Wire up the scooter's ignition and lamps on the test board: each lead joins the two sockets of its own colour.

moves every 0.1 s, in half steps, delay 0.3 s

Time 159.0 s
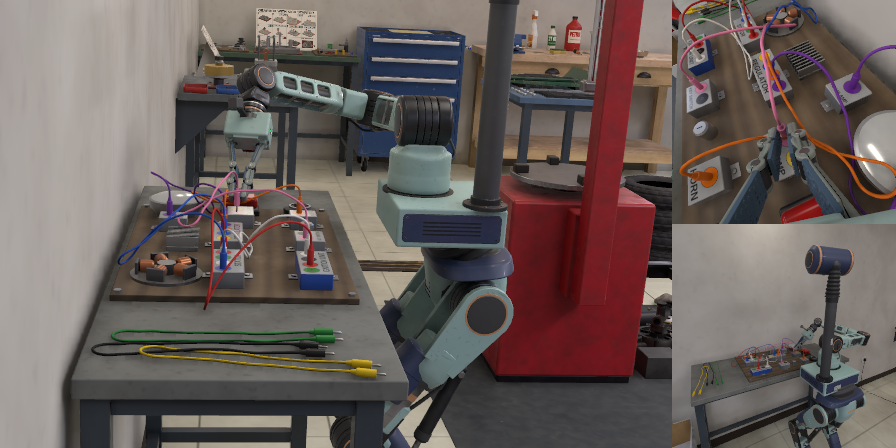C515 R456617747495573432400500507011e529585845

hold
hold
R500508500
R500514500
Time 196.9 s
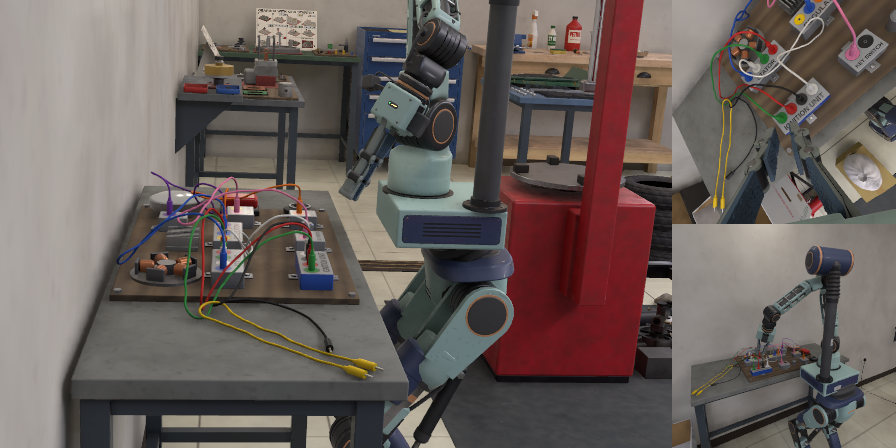C515 R512592658455589490535528589018e543488743

R490506443477520474500
R492506443477518474500
R492506443476518476500
R492506443478520476500
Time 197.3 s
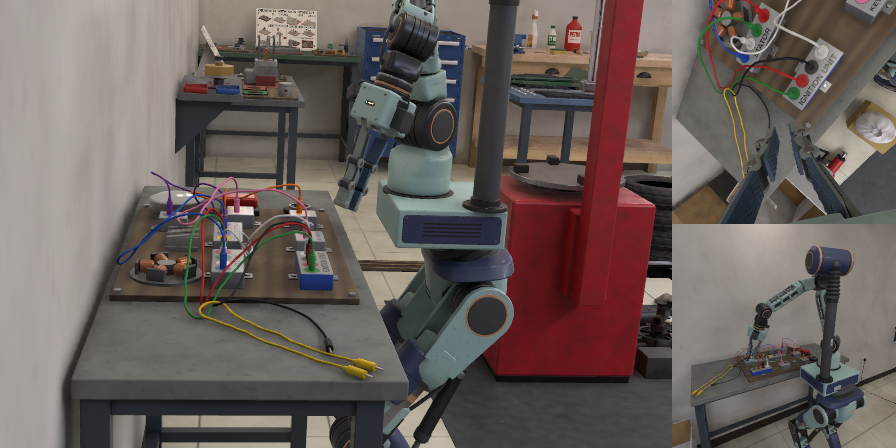C515 R510594646470593481554533577018e536490738

R492506443478520476500
R491506445476520476500
R491508445477520474500
R489508445477520474500e455518487
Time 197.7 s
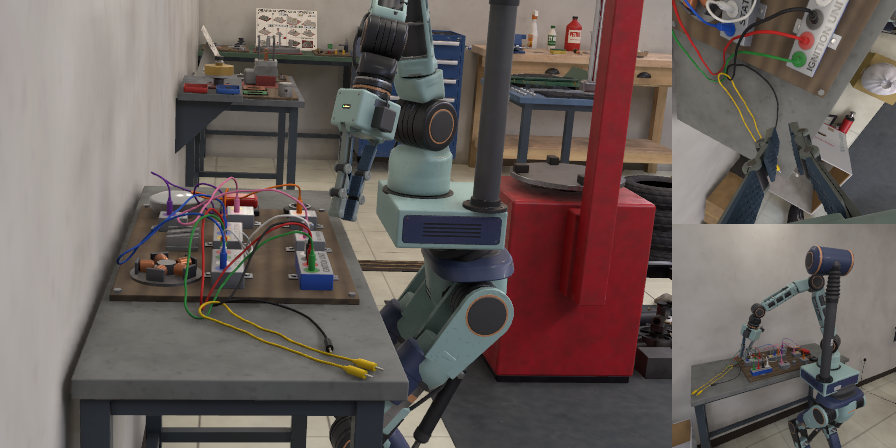C515 R508595633484594469571532562018e530492734

R491508445478518476500e453518487
R493506445478518476500
R494508443476520476500
R491514445476520476500
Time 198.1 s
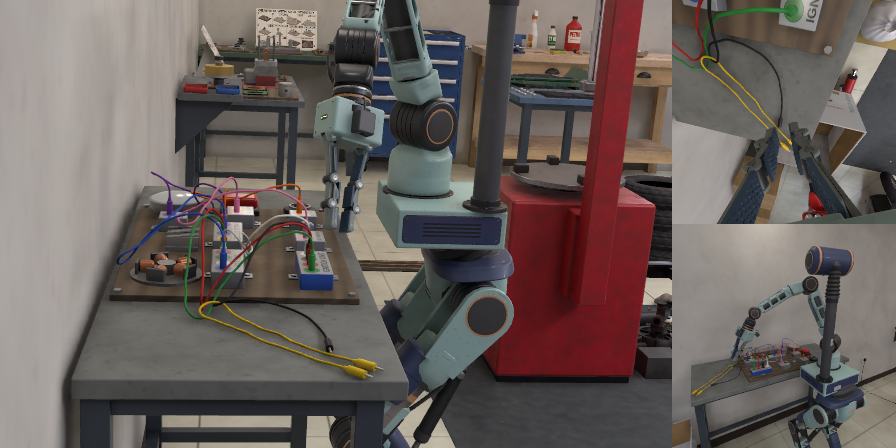C515 R506597621496589455585526545018e521495731

R491520449476520476500
R492544457478520476500
R493570467480518476500
R496586479484514480500
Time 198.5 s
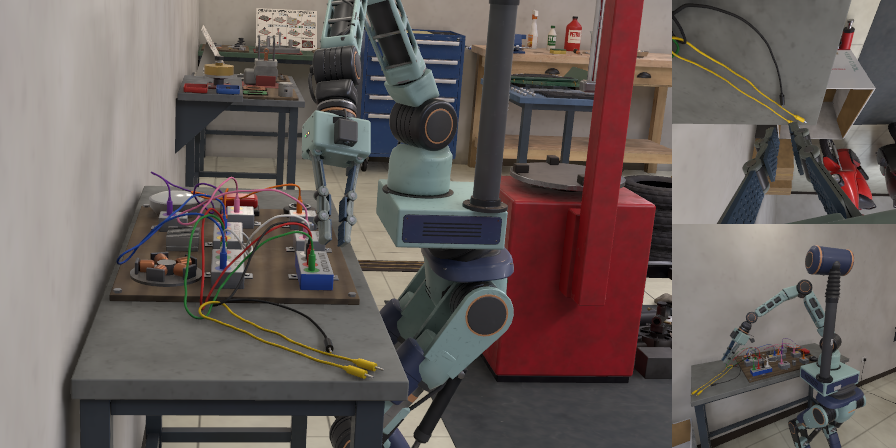C515 R505599609504581441595516528018e512500727

R499584494487510487500
R502568500491506493500
R500548502494504495500
R500526502
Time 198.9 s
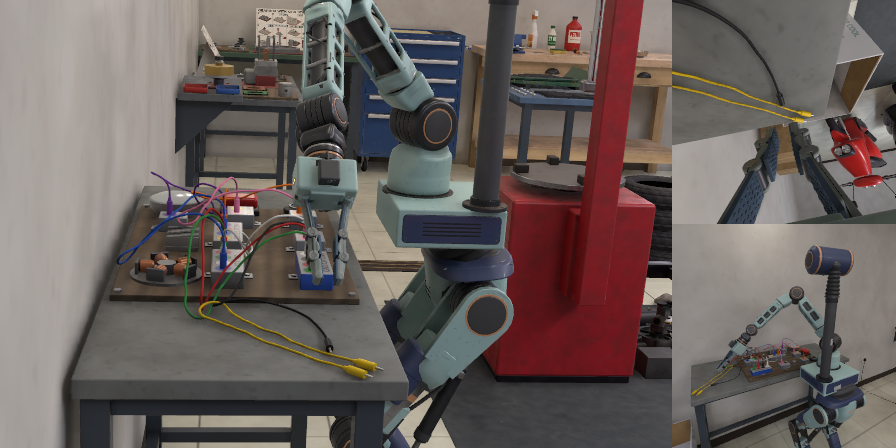C515 R503614602508571430599503515018e500510722

hold
hold
hold
R501512488
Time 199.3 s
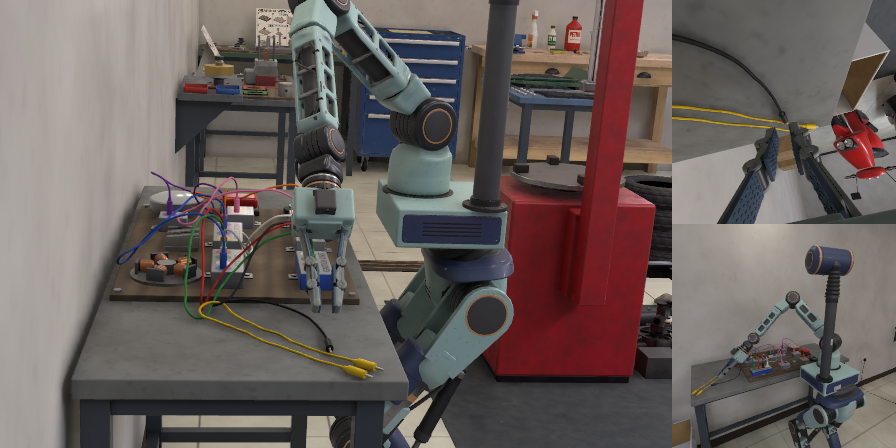C515 R503623603509568427599500512018e492517719

R504524476500498500500
R505530470
R503526474
R502524480
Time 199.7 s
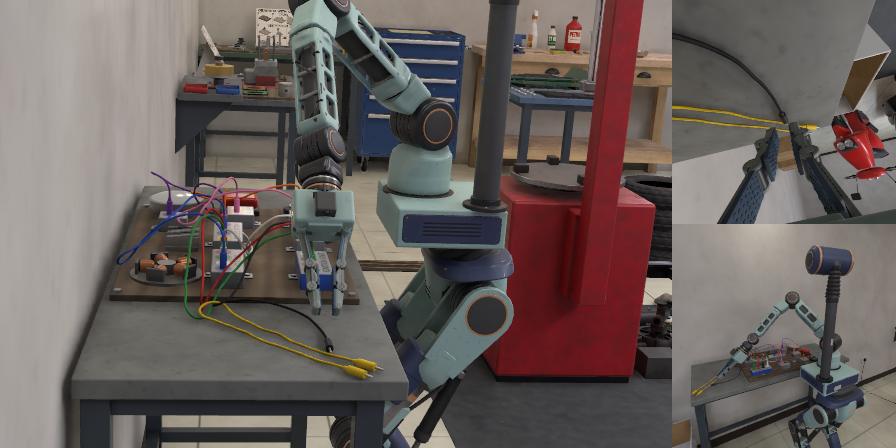C515 R503624601509568428599500512018e492518718

R504522482
R504518484
R501516488
R501510494
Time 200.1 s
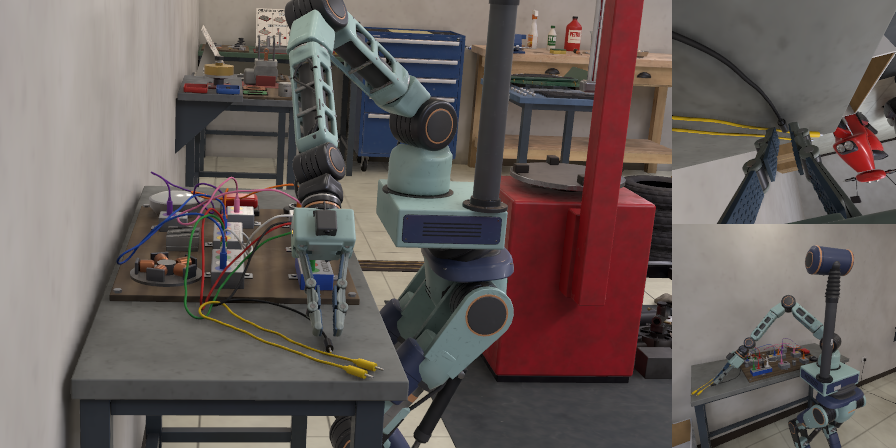C515 R504630596510568428599500513018e492523712

hold
R500502498500500500482
hold
hold
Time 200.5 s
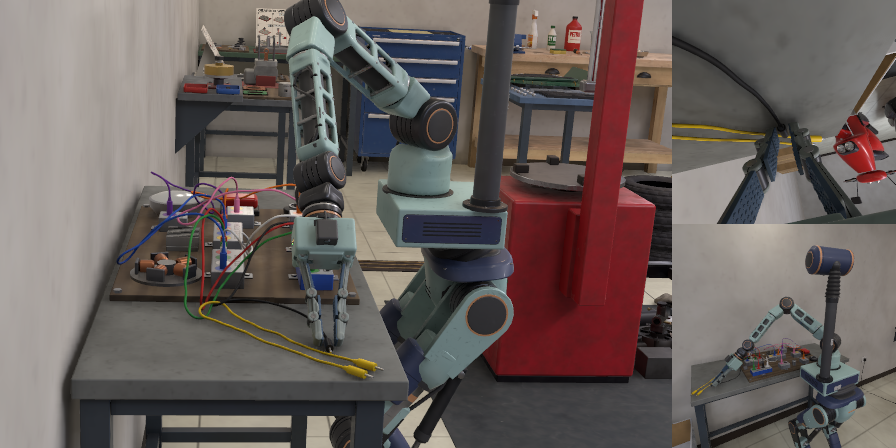C515 R505632594509568427599500513018e491526709

hold
hold
hold
hold
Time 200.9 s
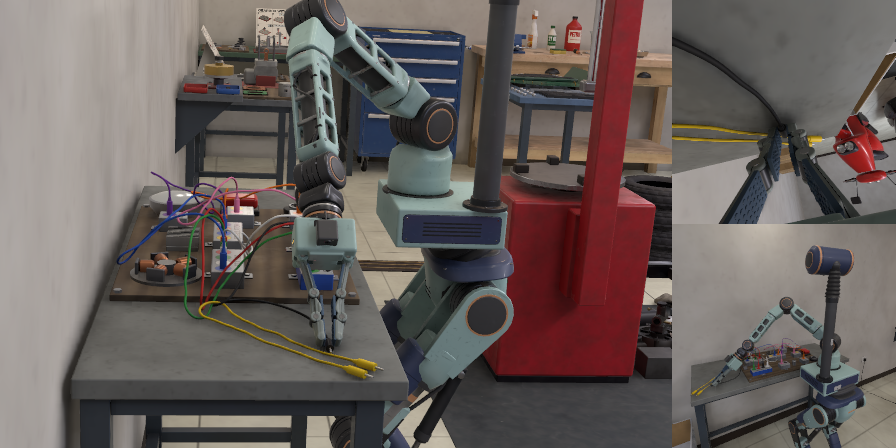C515 R505632593510568427599500513011e491526709

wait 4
Re492506503
hold
Re491508505
hold
Re492508503
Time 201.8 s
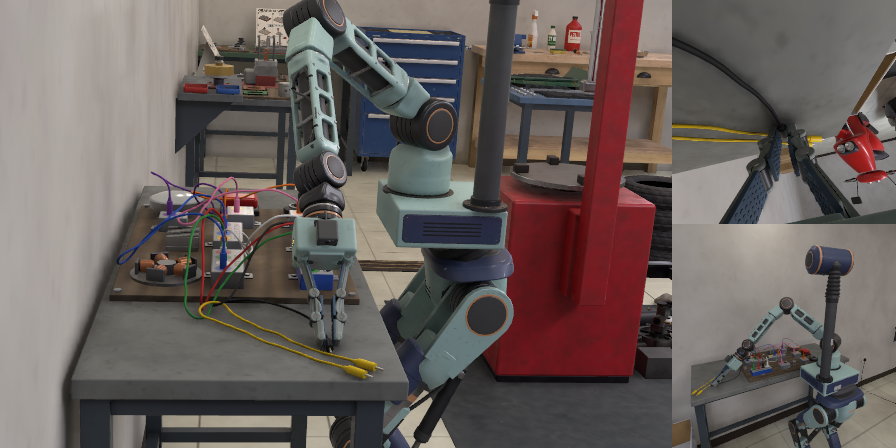C515 R505632593509568428599500513011e491527709

Re487508505
Re487510505
Re487510505
Re485514507
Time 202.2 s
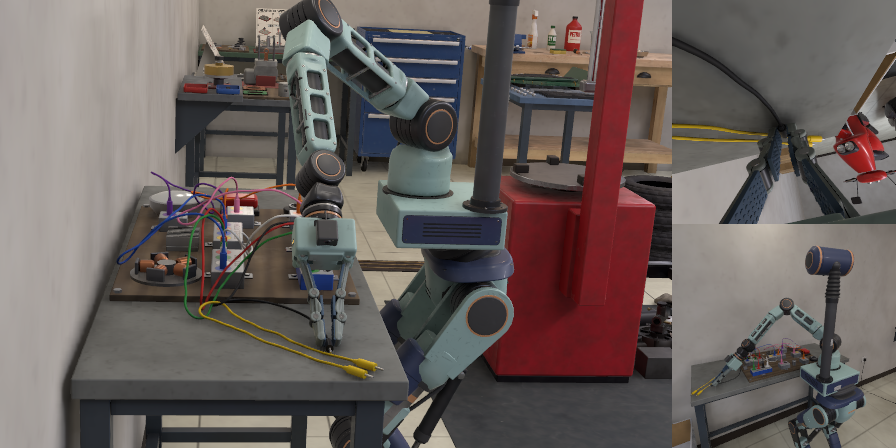C515 R505632593509568428599500513011e489528710

Re481518508
R498502500e475522512
Re468530515
Re462542520
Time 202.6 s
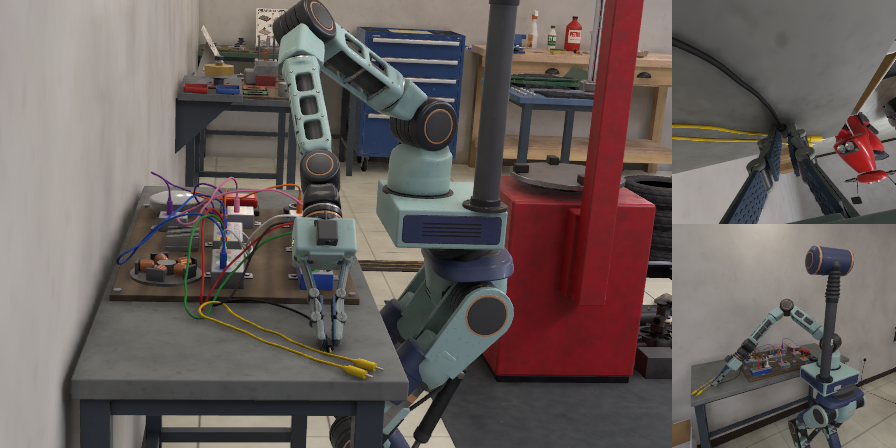C515 R505632593509568428599500513011e486530712

Re453558523
R498494500502500500500e464546520
R498472500504498502500e497494508
R500444496507494507500e522454502
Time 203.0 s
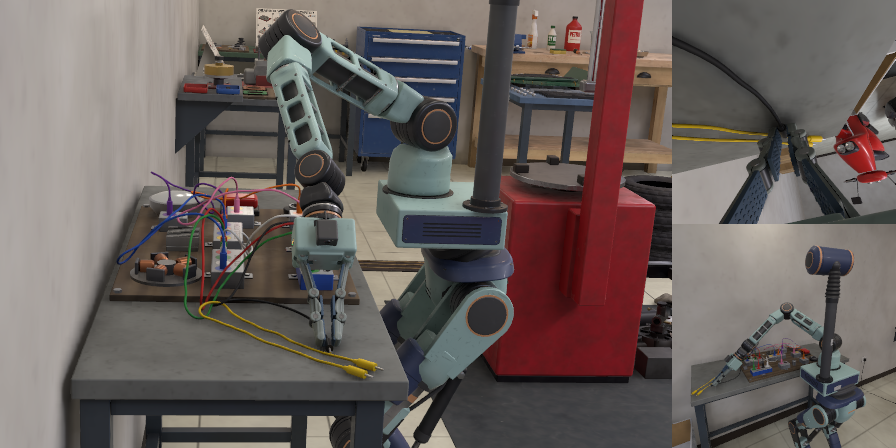C515 R505632593509568428599500513011e480536715

R502416496511492509500e521454506
R504404498515492510500e511472513
R504398502517490512500
R501394512519488514500
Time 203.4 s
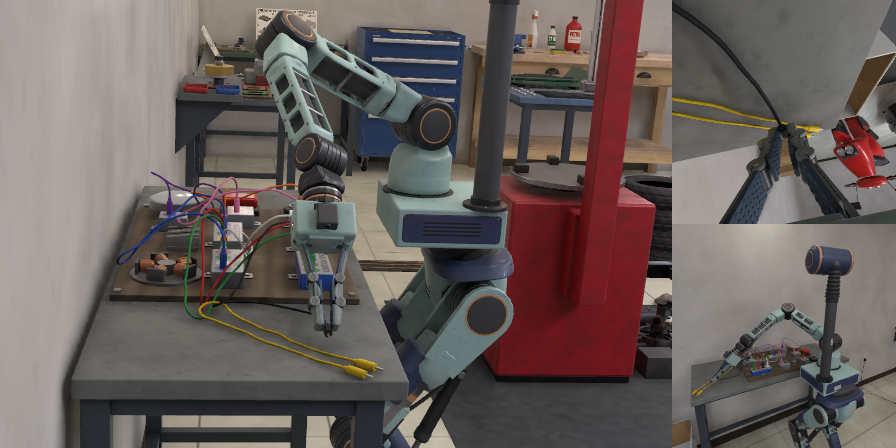C515 R504624593509572431599503516011e477537718

R501406534522486516500
R498424556526484519500
R494452576528482521500
R491476590528482521500
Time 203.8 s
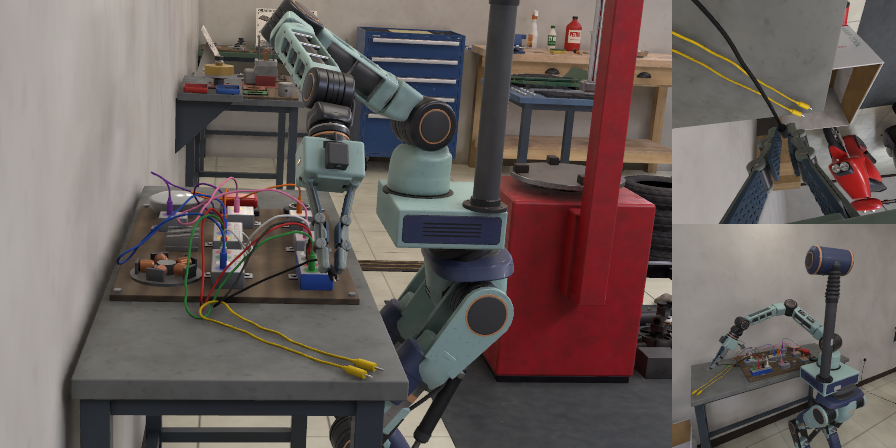C515 R505602595507581442597510524011e480531720

R490492598528484521500
R492498604530484521500
R492500604530484521500
R490500603530484521500
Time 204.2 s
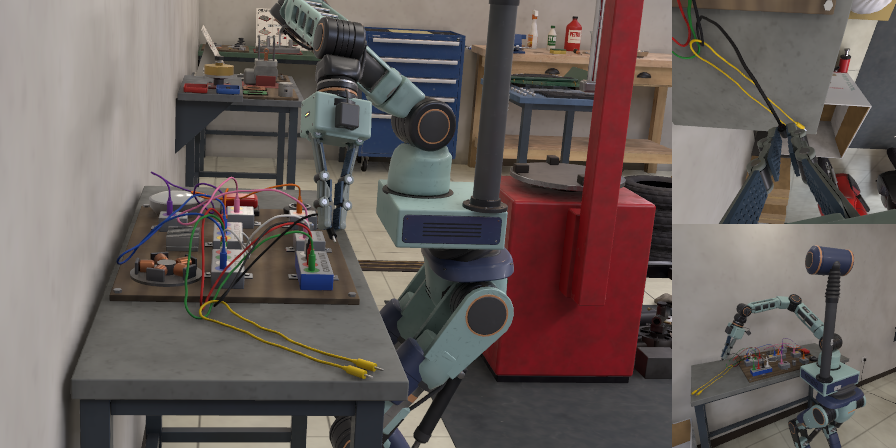C515 R503593612500591459590518539011e484523725

R488502601530484521500
R490502603530484521500
R490502603530484521500e519474532
R490502603530484521500e519476532
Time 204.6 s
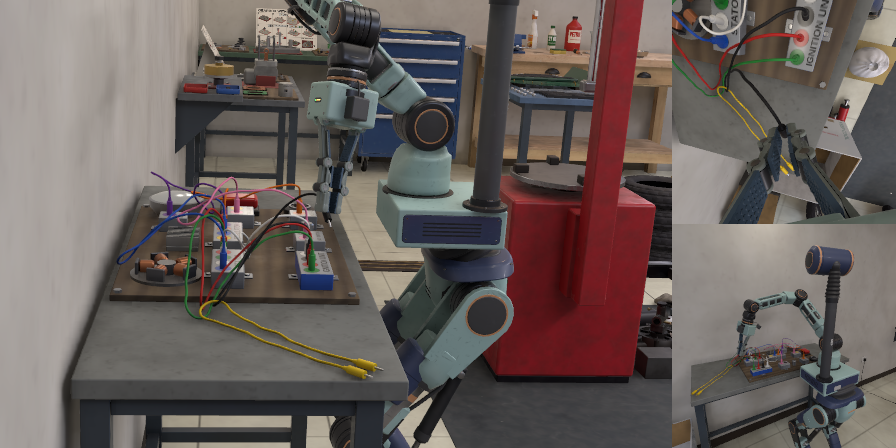C515 R502592635489597478581521555011e488515734

R489502605530484523500e513482533
R489502607530484523500e525472535
R487502607530484521500
R489502605528484521500
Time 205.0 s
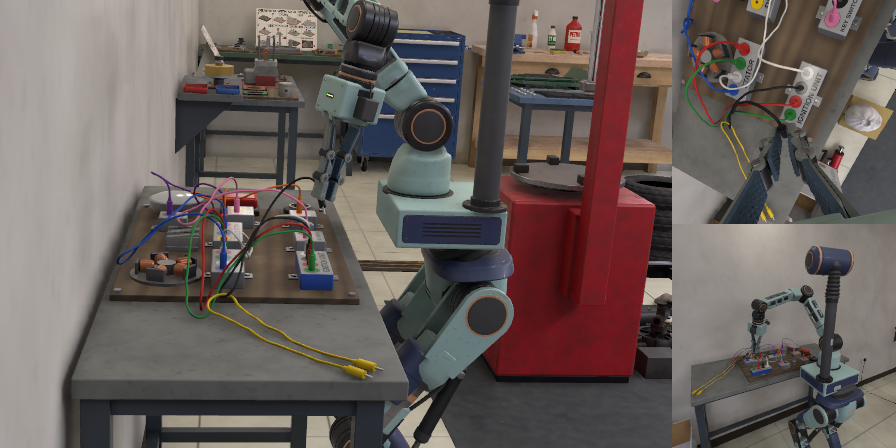C515 R500592657475597497570520569011e492508741

R489504605528484521500
R489504607530484521500
R489506605530486521500
R488522599528486521500e516490518
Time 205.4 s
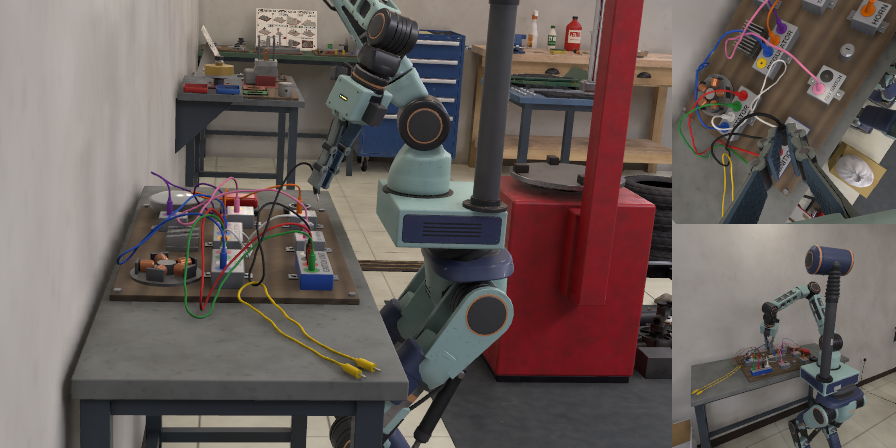C515 R498592680460591512557515581011e498502750

R492550582524486519500e513494487
R494574558520490516500e517494455
R497580528513494509500e507502432
R499574508506496503500e489514433
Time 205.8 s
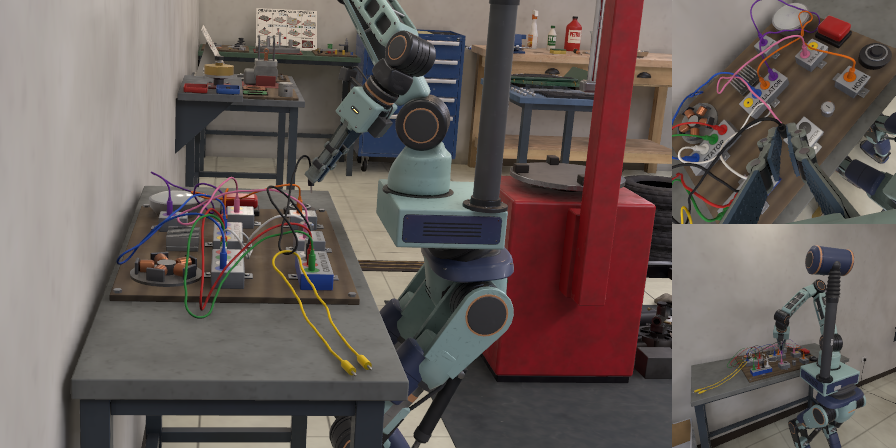C515 R496595702444580524545505589011e503499757

R500558500502498500500e479520446
R502536500
R502516500
hold
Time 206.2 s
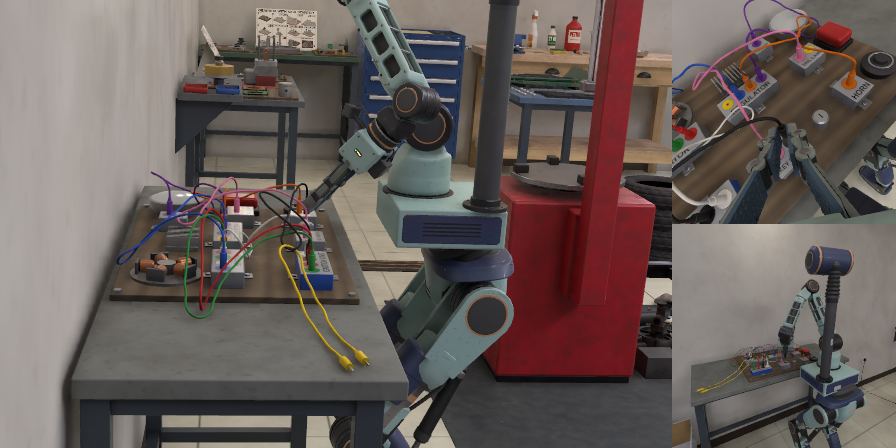C515 R495611708438573528541500591011e504500744

hold
hold
hold
R496502502502500500500
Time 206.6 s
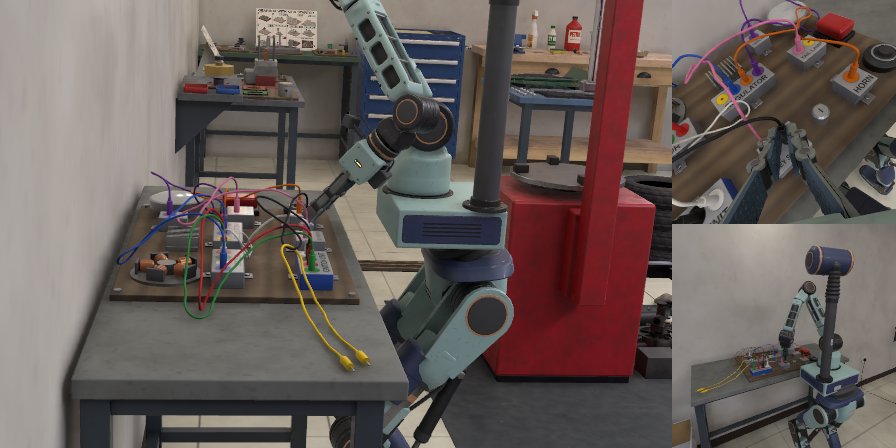C515 R495615708438573528541500591011e502502739

R493504505504500500500
R496506504
R498508502
R500510500
R500510500
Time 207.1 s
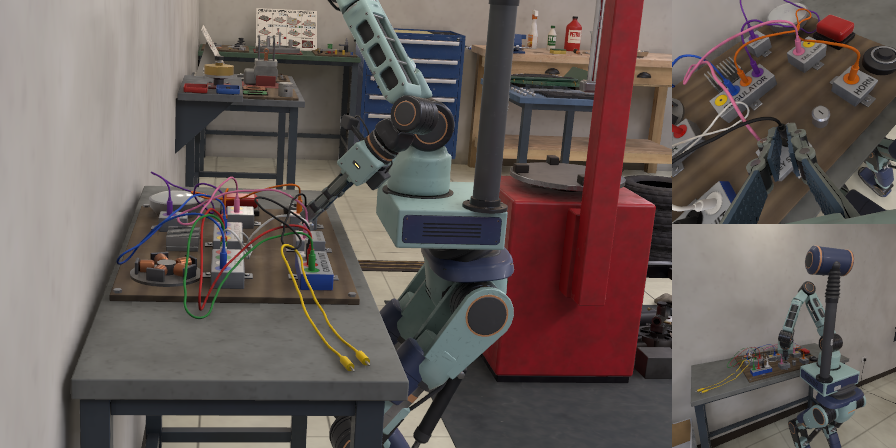C515 R494615709438573529541498591011e501502739

R500512500
R500514500
R500516500
R500516500
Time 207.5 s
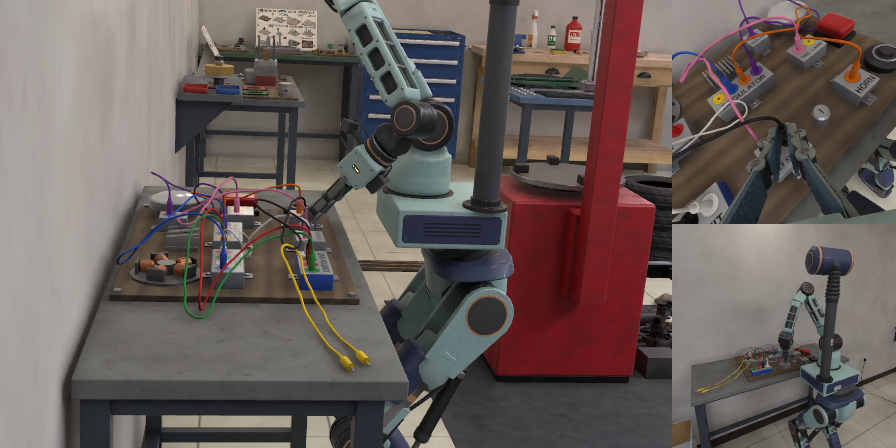C515 R494617709438573529541498591011e500503737

R500516500
R500520500
R500520500
R500518500
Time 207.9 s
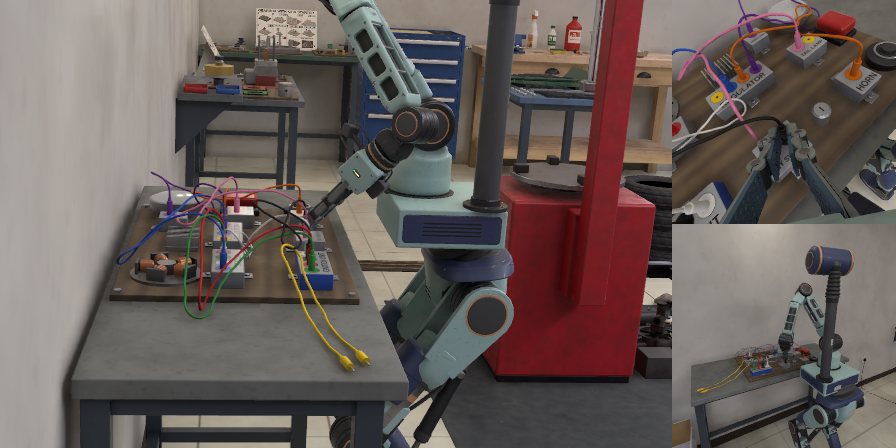C515 R495619709437572529541499591011e499505734

hold
hold
R500508500
R500502500499500494510
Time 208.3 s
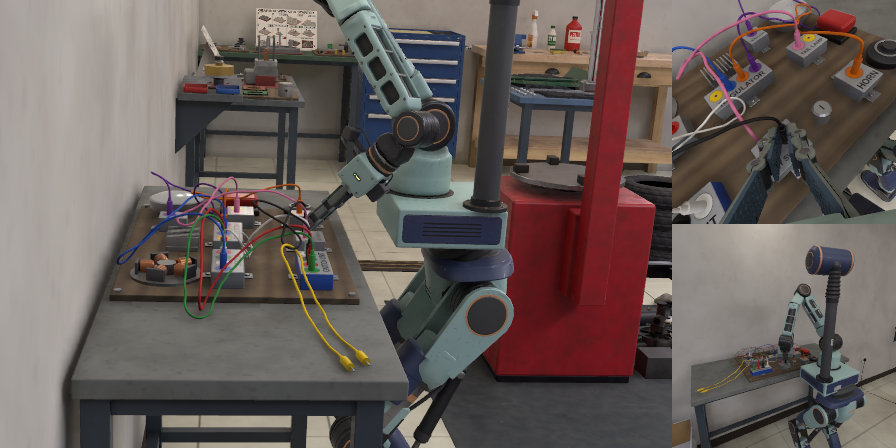C515 R495620709436571529541499591011e499506732

R500500500498500496507
hold
hold
R500498498
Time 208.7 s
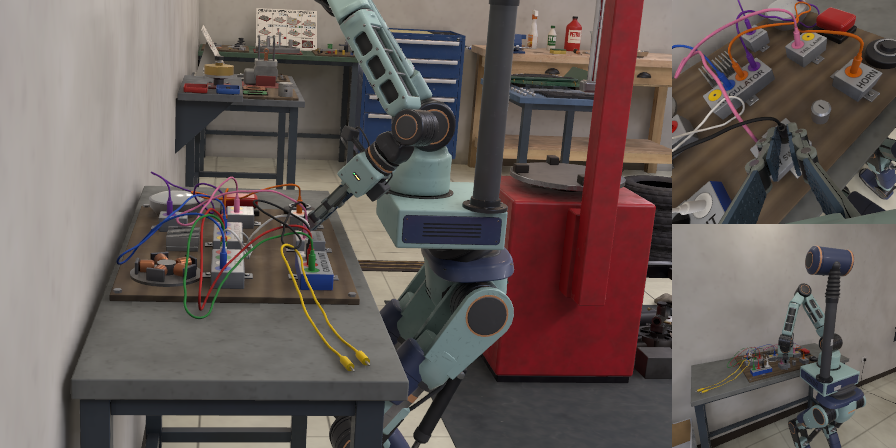C515 R495620709437572529541498591017e499506733

R511482493
R522462484498500498500e518482518
R531442473494502495500e527474533
R530430463493504491500e530472543
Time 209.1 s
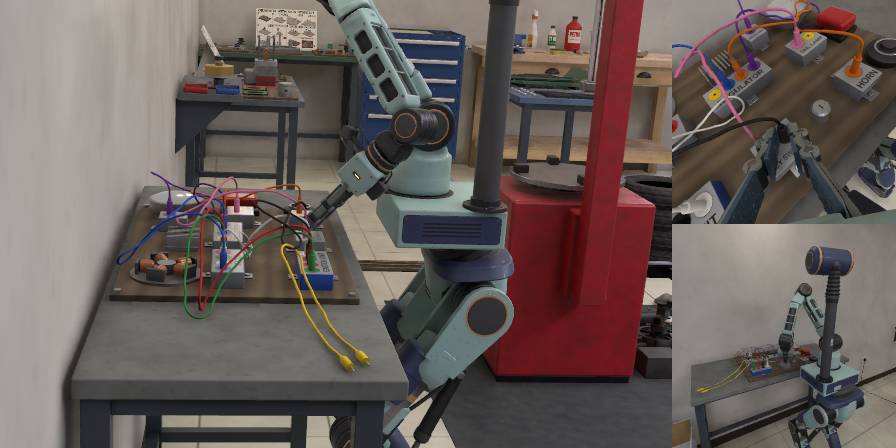C515 R495620709438573529541498591017e499505734

R529422453489508489500e523476549
R524420442483510486500e510486545
R519432428480512482500
R514450417478512480500
